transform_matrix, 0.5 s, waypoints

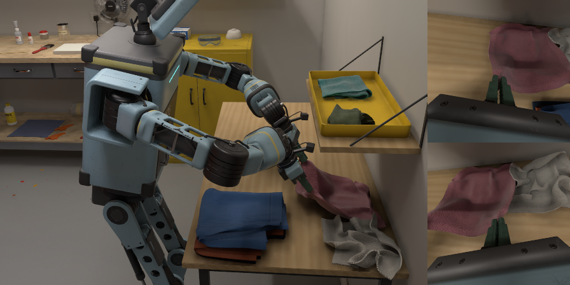R 545 -95 918, 55 11 -83, 19 -98 0, 3. L 544 103 917, 55 -11 -83, -20 -98 0, 6. Base. Camera 404 -1375 1717, -11 89 -45, 99 11 -4
right matrix: 0.813 0.191 0.550 0.545 0.156 -0.982 0.110 -0.095 0.561 -0.004 -0.828 0.918; gripper: 0.003
left matrix: 0.811 -0.196 0.552 0.544 -0.160 -0.981 -0.113 0.103 0.563 0.004 -0.826 0.917; gripper: 0.006
base: 0.000 0.000 0.000

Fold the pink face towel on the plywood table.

right matrix: 0.794 0.323 0.515 0.511 0.269 -0.946 0.178 -0.098 0.545 -0.003 -0.839 0.993; gripper: 0.000
left matrix: 0.826 -0.186 0.532 0.509 -0.157 -0.983 -0.099 0.125 0.541 -0.002 -0.841 0.992; gripper: 0.007
